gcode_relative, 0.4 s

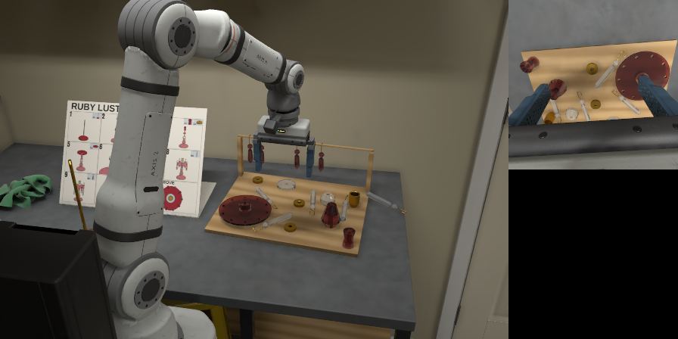R 500 -204 1038, 1 -1 -100, 8 100 0, 110. Camera -516 -348 1607, 85 18 -49, 20 -98 -2

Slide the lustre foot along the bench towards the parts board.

G91 G1 X-0.6 Y-0.1 Z-33.4
